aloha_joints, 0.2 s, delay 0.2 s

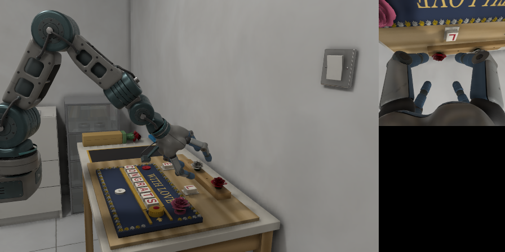R joints 64 -49 21 121 -20 -4 -55, 642 -169 146, 70 16 -69, 44 67 60, 88, tips 0 -53 158, 53 0 157, 0 54 157, -53 0 158. Torso joints 561. Camera 271 -1071 484, 35 91 -22, 93 -36 3
[1.110, -0.848, 0.361, 2.105, -0.343, -0.063, -0.960, 0.55, 0.000, -0.053, 0.158, 0.053, 0.000, 0.157, 0.000, 0.054, 0.157, -0.053, 0.000, 0.158, 0.561]

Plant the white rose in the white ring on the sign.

[0.961, -0.742, 0.370, 2.086, -0.361, -0.038, -0.297, 0.55, 0.000, -0.053, 0.158, 0.054, 0.000, 0.157, 0.000, 0.054, 0.158, -0.054, 0.000, 0.158, 0.561]
